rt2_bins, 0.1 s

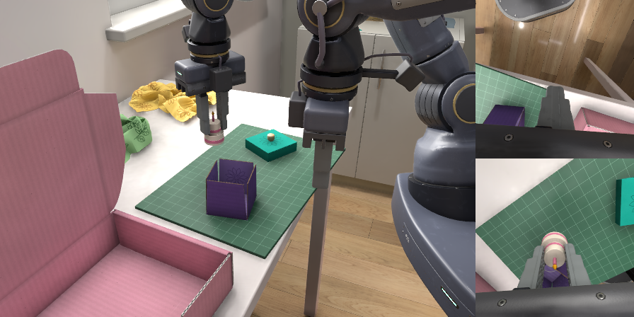R 509 -219 904, 0 0 -100, -91 -41 0, 24. L 387 16 928, 0 0 -100, 36 93 0, 0. Base. Camera 553 465 1236, -11 -85 -51, -99 14 -2

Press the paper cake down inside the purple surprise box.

0 125 143 127 128 128 126 202 128 128 128 128 128 128 255 128 128 128
